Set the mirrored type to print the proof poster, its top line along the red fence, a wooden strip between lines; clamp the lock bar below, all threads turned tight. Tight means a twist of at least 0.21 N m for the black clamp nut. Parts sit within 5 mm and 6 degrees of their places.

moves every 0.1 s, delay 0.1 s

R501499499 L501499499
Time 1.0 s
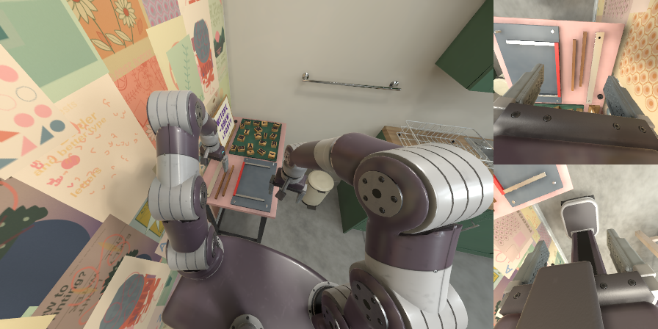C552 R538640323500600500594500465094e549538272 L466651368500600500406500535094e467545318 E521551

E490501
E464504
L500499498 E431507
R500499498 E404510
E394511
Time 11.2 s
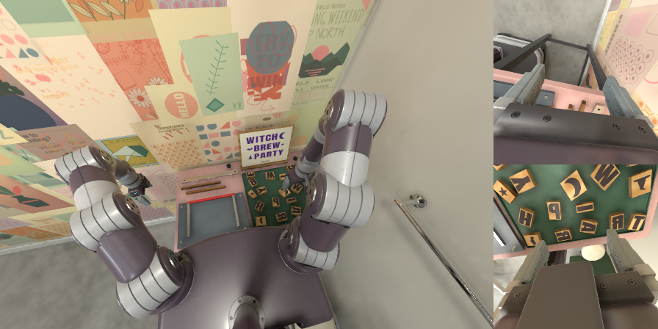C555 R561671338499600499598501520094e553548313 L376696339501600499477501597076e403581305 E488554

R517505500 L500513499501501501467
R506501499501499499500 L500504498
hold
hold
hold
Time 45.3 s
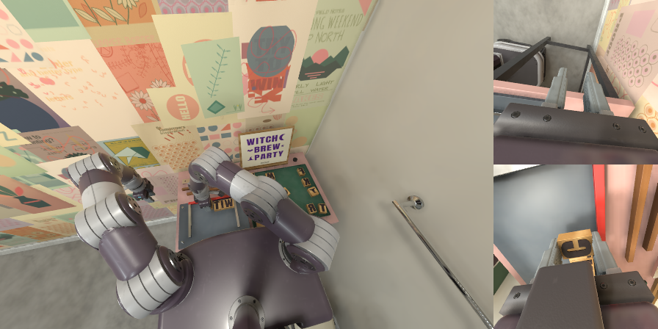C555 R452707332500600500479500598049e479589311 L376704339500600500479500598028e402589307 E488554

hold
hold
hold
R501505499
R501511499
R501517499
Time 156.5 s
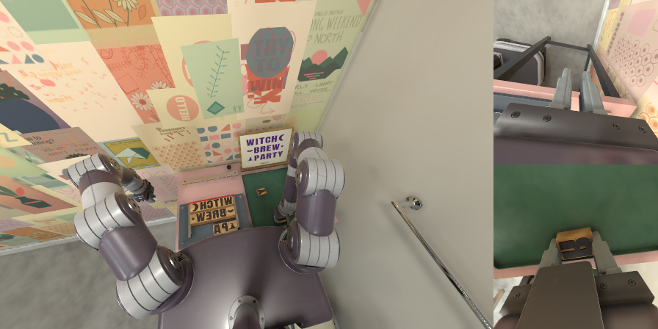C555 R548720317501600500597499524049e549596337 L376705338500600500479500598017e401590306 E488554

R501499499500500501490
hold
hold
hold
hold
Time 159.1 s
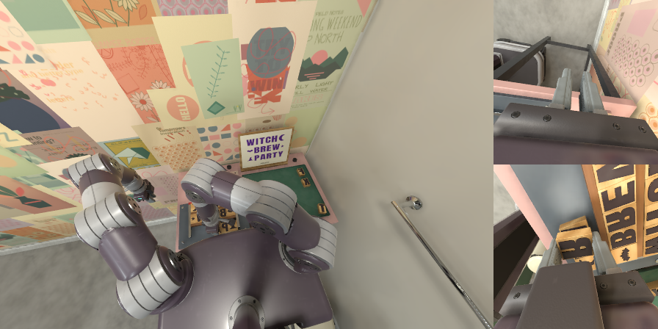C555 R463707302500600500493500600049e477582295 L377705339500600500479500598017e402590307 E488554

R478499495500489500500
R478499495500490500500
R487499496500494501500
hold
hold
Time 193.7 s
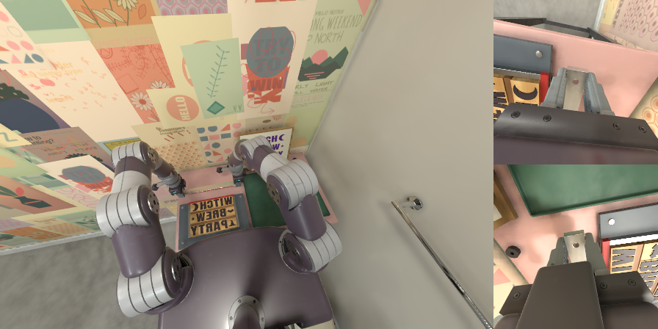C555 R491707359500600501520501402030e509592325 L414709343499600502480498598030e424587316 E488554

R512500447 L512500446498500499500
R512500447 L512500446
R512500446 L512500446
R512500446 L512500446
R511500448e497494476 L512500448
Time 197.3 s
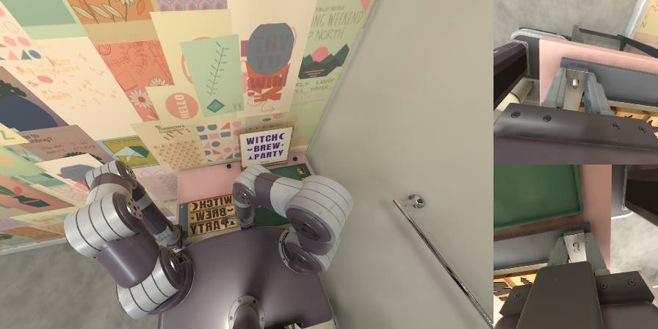C555 R500715303500600499520499402030e507589297 L424717287500600500480500598032e413592302 E488554

hold
hold
R501498499 L501497500
R501487499 L501487500
R503477501500498500500 L502477502500498500500
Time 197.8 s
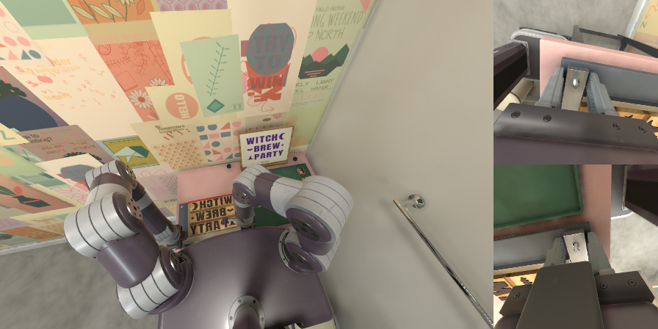C555 R500715303500600499520499402038e507589297 L424716287500600500480500598038e413591302 E488554

R512476511500487500500 L512476515500489500500
R523483522500476500500 L522481532500478500500
R531491529500468500500 L530489545500471500500
R533497531500465500500 L532496550500467500500
R532500531500465499500 L532499551500466499500
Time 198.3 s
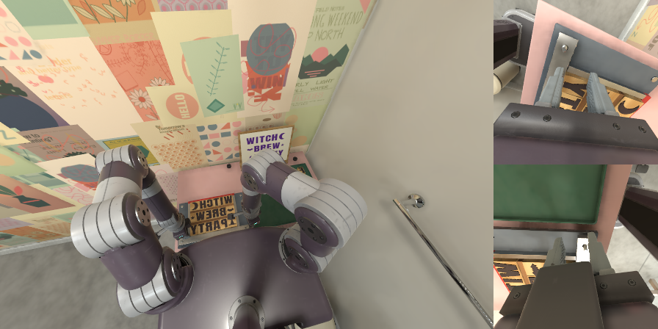C555 R508706311500600500548500412038e513580305 L431707300499600500454499589038e428580309 E488554

R531499531500465499500 L532499550501466499500
R528498526501469499500e524500519 L528498544501470499500
R524499522501474499500 L524498537500475499500
R521499520501477499500 L521498534500478499500
R516499516501481499500 L516499527500482500500
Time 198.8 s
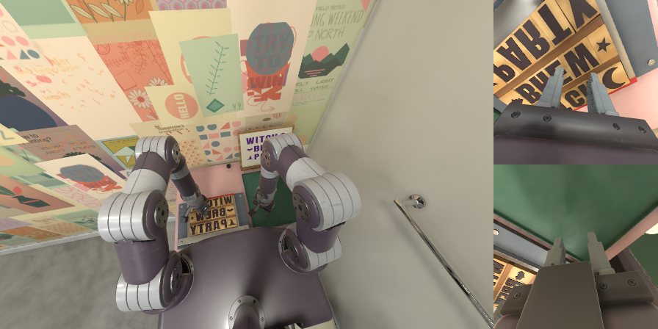C555 R523706325500600500588500453038e525579317 L446706322500600500414500551038e446579315 E488554

R512499512500486499500 L512499521501487500500
R509499509500490499500 L510499515501490500500
R509499508501491499500 L510499513501491500500
R509499508501490499500 L509499513500491500500
R509499508500490500500 L509499513500491500500
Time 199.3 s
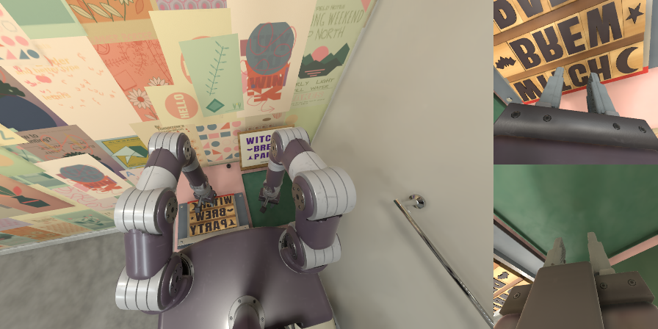C555 R530706331500600500597500477038e531579322 L453706333500600500404500528038e452580319 E488554

R510499509500489500500 L510499516500489500500
R517499516500481500500 L516499527500482500500
R525499524500472500500 L524499538500474500500
R531500529500466499500 L524499536501475500500
R532500531501465499500 L518499526501482500500
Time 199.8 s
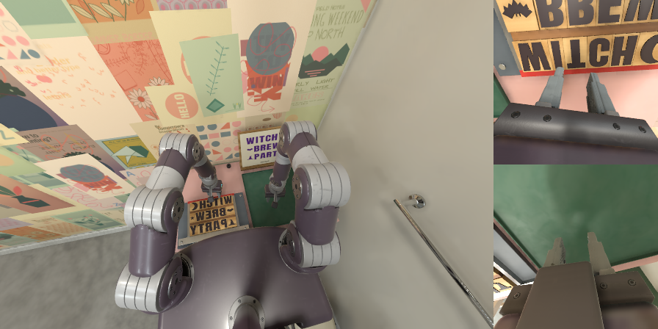C555 R540705341500600500599500514038e541579334 L462706348500600499400500494038e459584322 E488554

R531499530501465500500 L509499513501491500500
R531499529501465499500 L502499504
R531499530501464499500
R531499531500464499500 L499499499500500499500
R532498533498465500500 L499499498
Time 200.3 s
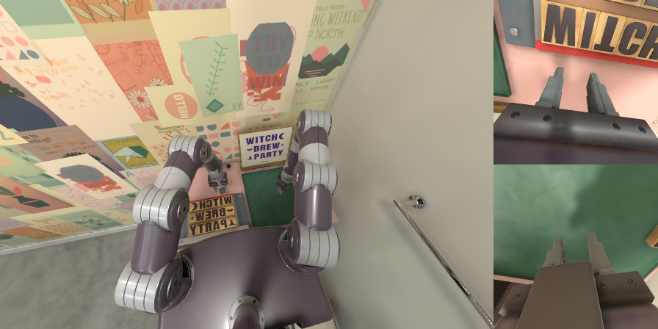C555 R554707354500600502574498567038e552581342 L466707353499600500402499482038e460587322 E488554

R532498535496465500500
R532498536494465500500
R531498536491466501500
R527497532488470502500
R523497528485477502500
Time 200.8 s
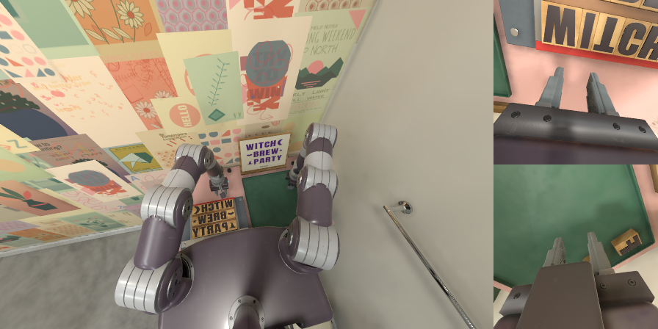C555 R572721370503599514515486598038e565597343 L465721353500600499402500482038e460600324 E488554

R517500520483484500500
Re494530493
Re489522494
Re485512495
Re484511495
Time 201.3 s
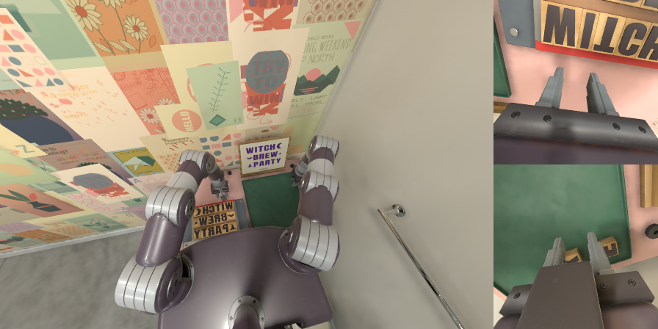C555 R577726376494600506498494600038e568607342 L465727353500600499402500482038e460605324 E488554

Re485512495
Re485512495
R500499501e485512495 L499499500
Re485512495 L498500501
Re485512495
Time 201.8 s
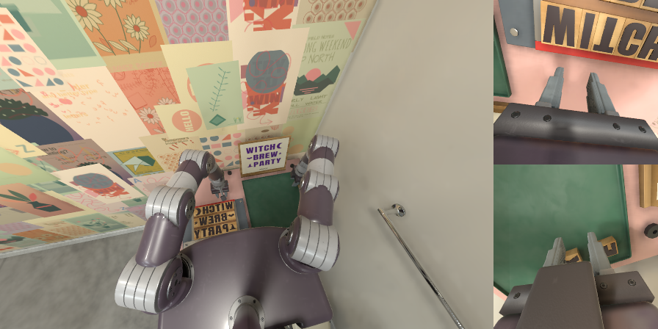C555 R577726376494600507498493600038e568607343 L465726353500600500402500482038e460605325 E488554

Re485512495
Re485512495
Re485512495
Re485512495
Re485512495
R499499499500500500500 B502499500
B509492500
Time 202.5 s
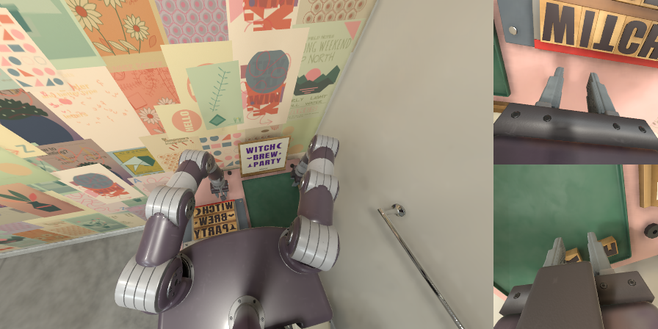C555 R577726376494600507498493600038e568607343 L465727353500600500402500482038e460605325 E488554

B520481501
B530471502
B535467501
B532469501
B524477501
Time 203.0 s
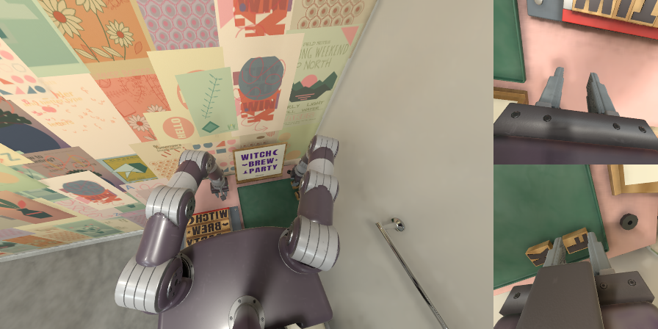C555 R576727376494600506498494600038e567607341 L464727353500600499402499482038e459605323 E488554

B512489501
R495492491
hold
hold
hold
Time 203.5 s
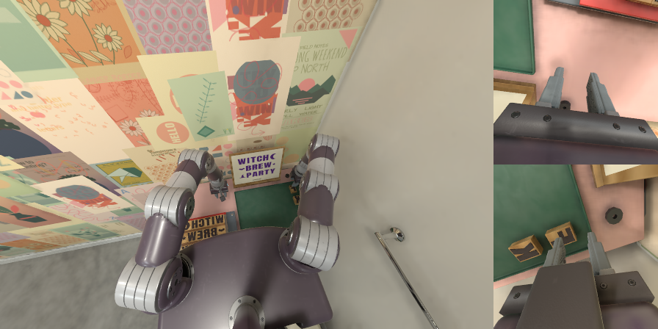C555 R577725377494600507498493600038e570606345 L465726354500600500402500482038e461605327 E488554

hold
hold
hold
hold
hold
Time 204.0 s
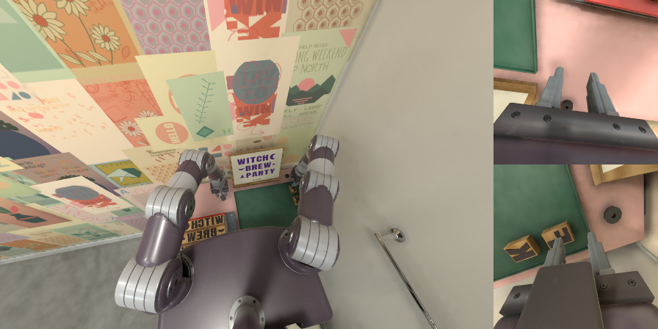C555 R576726376494600507498493600038e568607342 L465727353500600499402500482038e459605324 E488554

hold
R499500500501500503500 L498500515503500501500
R498499501503500505500 L496500530505501501500
R498498502508500504500 L493499542506501501500
R498497503512500500500 L491498546507501501500
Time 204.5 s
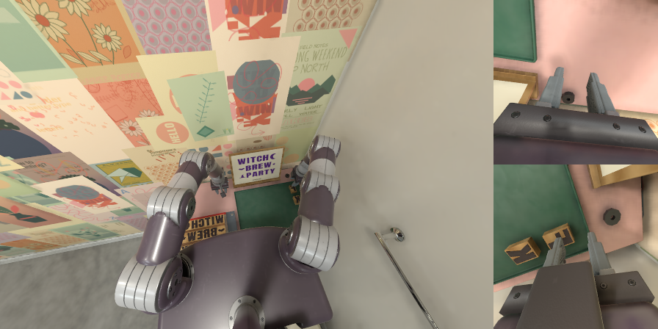C555 R576726377490599510498490599038e569607342 L464727362499600504401500483038e459607325 E488554

R500498502512501497500 L492498538506500501500
R502498502510501494500 L493498527505500501500
R503498500508501492500 L495498519505500501500
R503498499505501489500 L497498511
R502498497502502488500
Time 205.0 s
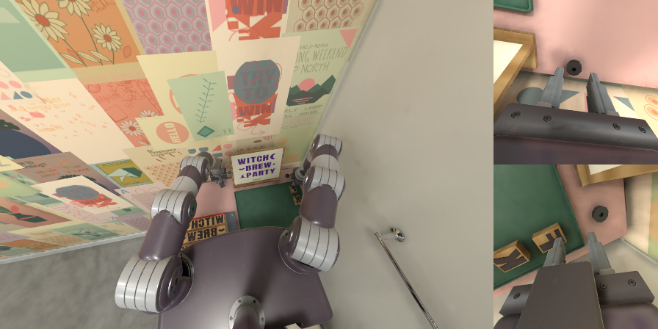C555 R577725379499596527498473596038e570605341 L461727378497599512401499483038e457615326 E488554

R500500494499502490500 L499499499
R499500495498501492500
R500500497496500496500
R500500497495500500500
R500501498494500502500
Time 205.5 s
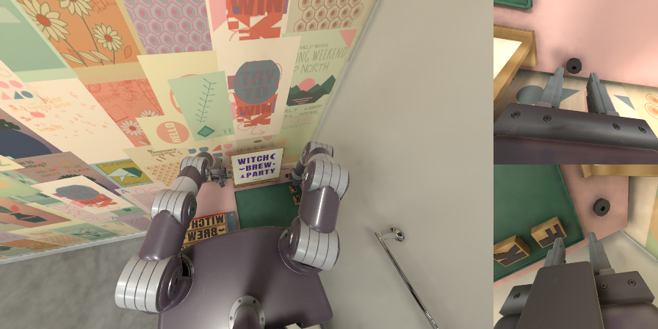C555 R578725378512597523496477597038e563607338 L461727379497599513401500483038e457616326 E488554

R499500497494500502500
R500499496494501501500
R499498496494501501500
R497498495493500502500
R497499499493500504500
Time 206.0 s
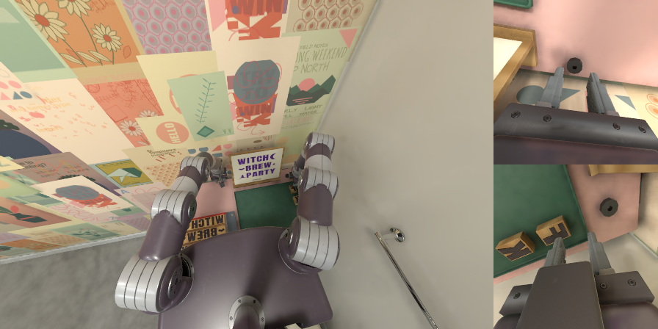C555 R578726376508599511497489599038e564605344 L461727378497599513401499483038e457616326 E488554

R494499510491500508500
R490499522491500511500
R489499534495500507500
R491499538499500501500
R493499532500500498500
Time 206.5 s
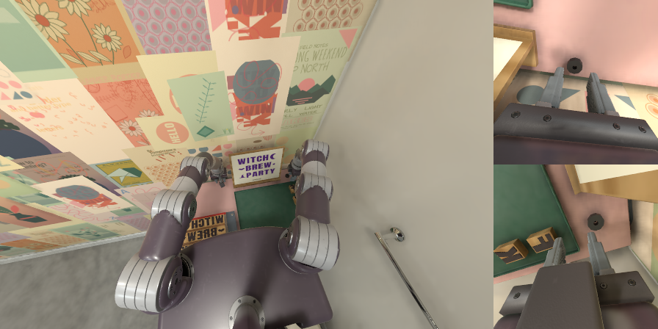C555 R574726389497600500498500600038e562618344 L461727378497599513401499483038e456616326 E488554

R495499523501500497500
R498499512
hold
hold
hold
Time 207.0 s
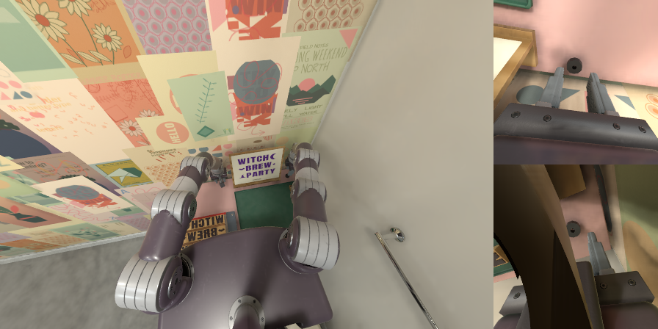C555 R573726396500600500498500600038e559626343 L461727378497599513401499483038e457616326 E488554

hold
hold
R498498498 L499499498
R497498498
hold
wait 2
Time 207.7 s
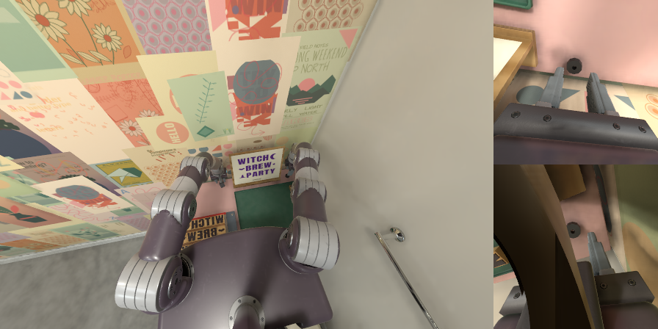C555 R573726396500600500498500600038e559625343 L461727378497599513401499483038e457616326 E488554

hold
R499497498e500501501 Le500500501
Re501499502 Le500499501
Re501499503 L499498498e500500501
R499498498e501499503 Le500500500
Re501499503 Le500501500
Re501500503 Le500502500
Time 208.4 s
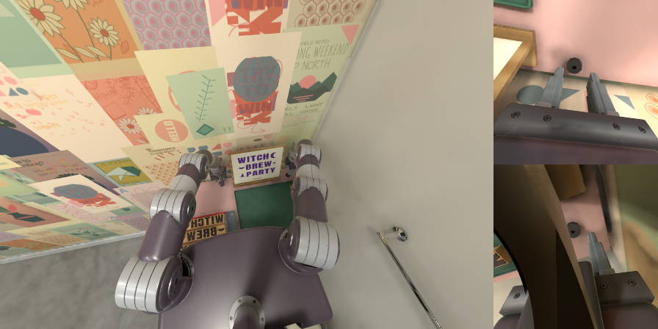C555 R573722396500600500498500600038e559618345 L461722378497599513401500483038e457610327 E488554

R499498499e501501502 Le499503499
Re500502502 Le499504498
L499499498
Re500503501 Le500503500
R500498499e500504500 Le499504499
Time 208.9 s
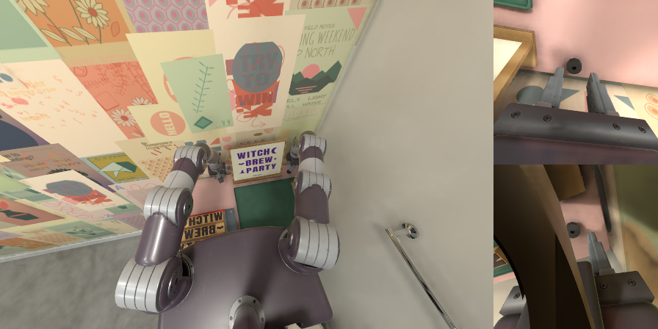C555 R573712396500600500498500600038e560608345 L461713378497599513401500483038e457601326 E488554

Re500506500 L500501498e500505499
R500498499 L500499500e500503499
R499500498
hold
hold
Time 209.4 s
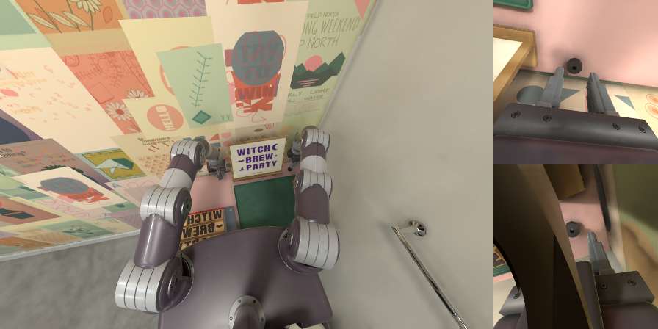C555 R573706396500600500498500600038e560603345 L461706378497599513401500483038e457596325 E488554

hold
hold
R500507497 L500508498501500499500
R501516495500501500500 L501518498
R501521495 L501522499501499500500
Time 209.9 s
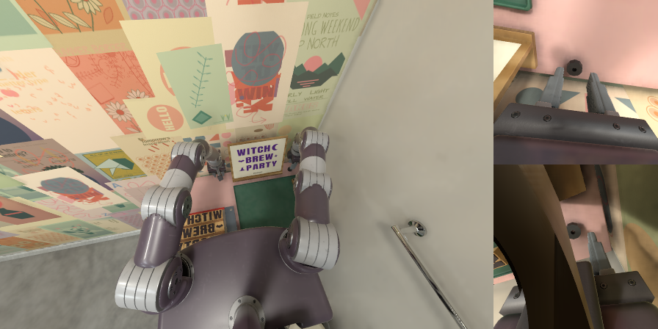C555 R573710395500600500499500600038e560606345 L461710378498599514401500483038e457599326 E488554

R500521496500500500500 L501521500
R500517497 L500518499
R500513498 L499513498
R499506498 L499506498
R499501498500500500462 L499501499501500500462
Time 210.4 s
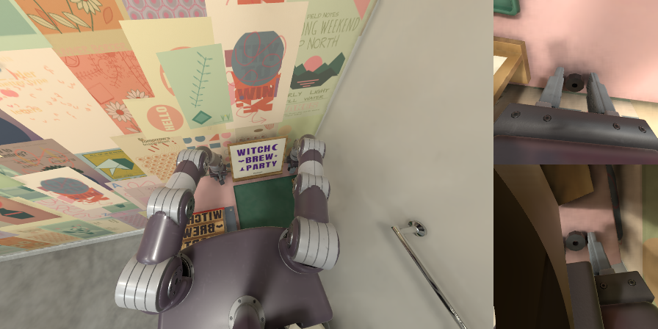C555 R573718394500600500499500600038e560614345 L462719378497599514402500482038e457607326 E488554

hold
hold
hold
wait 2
R499488499 L500487499
R499477498 L500474497
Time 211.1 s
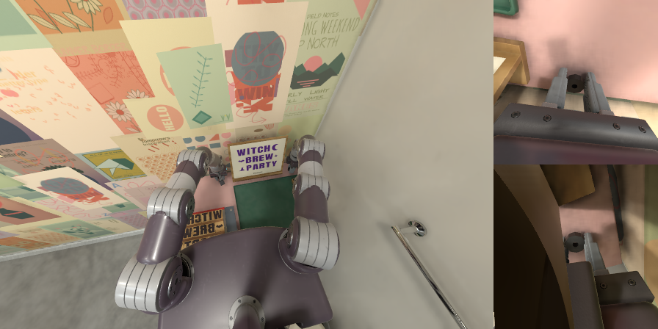C555 R573717394500600500498500600028e560612345 L462717378497599515402500482028e457605326 E488554

R500468494 L502467488
R501466487 L503468477498500499500
R499475472500498500500 L503479460493497498500
R494488458500495500500 L499492445488492497500
R483496454499491500500 L488499441489483497500
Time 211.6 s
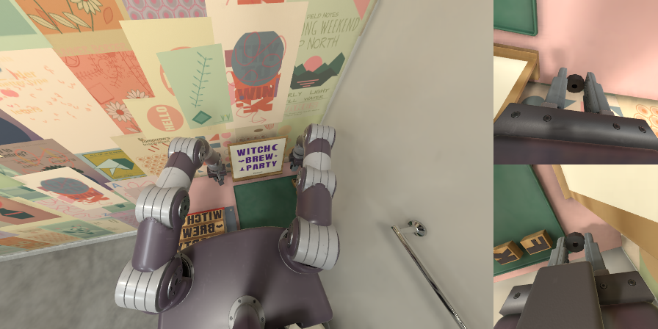C555 R573705387500600501496499600028e561596344 L463705367499600509402501479028e458590324 E488554

R472498457499488500500 L477500444493475498500
R465499459499486500500 L471500446496471499500
R464499459499485500500 L470500449498471499500
R465499459499485500500 L475500457499476500500
R467499461500486500500 L482499469500483501500
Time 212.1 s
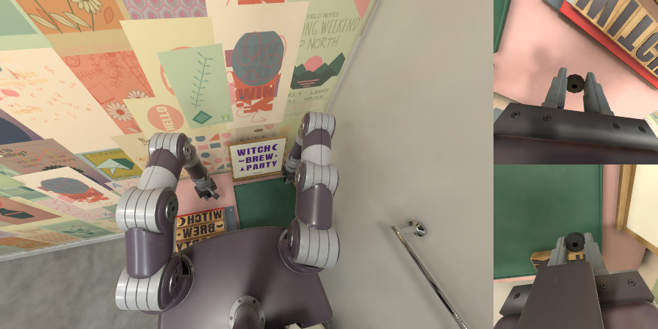C555 R556704363500600500471500596028e553581342 L450705338501600501423501436028e449580319 E488554

R473499468500489500500 L491499483500491500500
R481500478499493500500
R491500489499496501500
R497500496
hold
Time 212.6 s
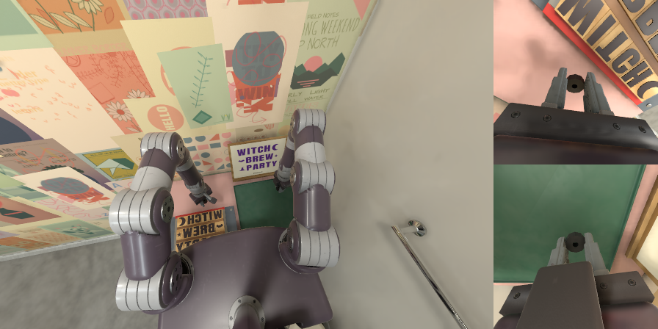C555 R548704353500600500460500591028e546579342 L448705334500600501428501430028e447579318 E488554

hold
hold
B493507500
R500499499 B482518499
B472528498
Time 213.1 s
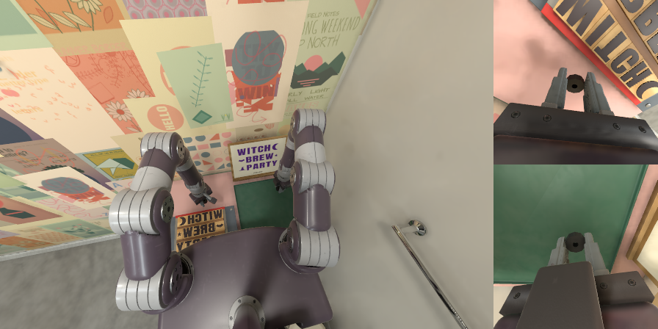C556 R547705352499600499460501592028e544579339 L447706332500600500428500430028e445579315 E488554

R496495493501500499500 B467532498
B468531498
B476524499
B488513499
L503501506499500501500
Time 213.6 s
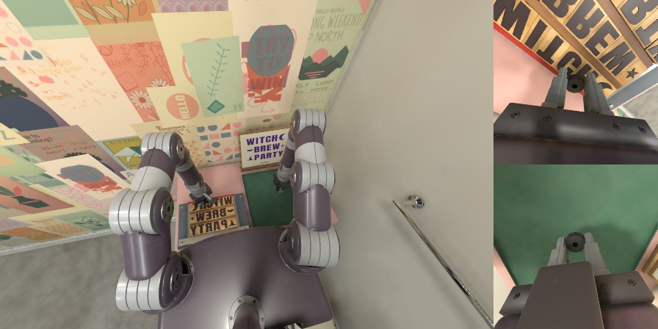C555 R549703355500600501460500592028e548579345 L448705336501600501428502430028e449579321 E488554

hold
hold
hold
hold
hold
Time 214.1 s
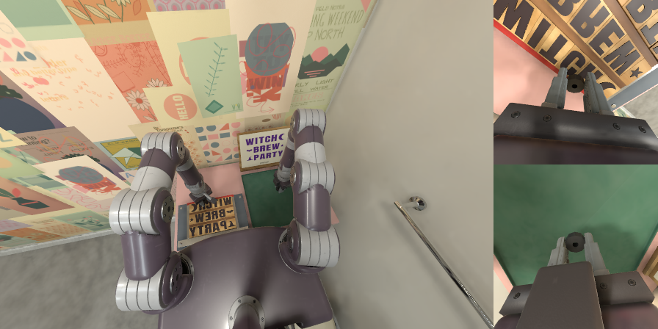C555 R548704353500600500460500592028e546579342 L447705334500600500428500430028e447579318 E488554

L500500500
hold
hold
hold
R491498490 L492499486500493500500
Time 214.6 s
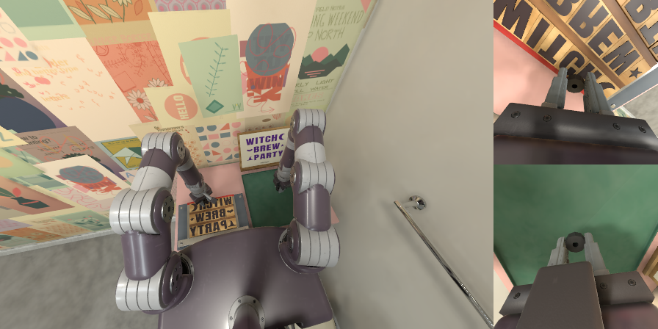C555 R548705353500600500460500592028e546579342 L447705334500600500428500430028e447579318 E488554

R481499480 L484500472500485500500
R470499469e488500499 L475500457500477500500e476497496
R463500460e464500496 L468500446500471500500e466498495
R458500457e454501493 L465501441500468500500e458501491
R457500455500499500500e449503490 L465502440500467500500e453505484
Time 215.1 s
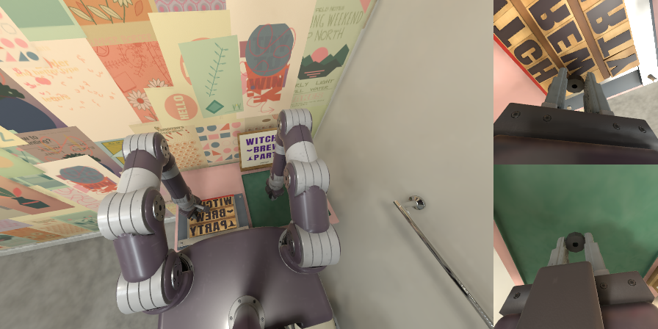C555 R534705340501600500460500592028e536578341 L436706315500600501458501409028e437578316 E488554

R457500455e447504486 L466501441500467501500
R457500455e443505480 L468500443499469501500
R458500455e441505473 L475500453499475501500
R458500455 L482500468499482501500
R459501456 L491500483499491501500
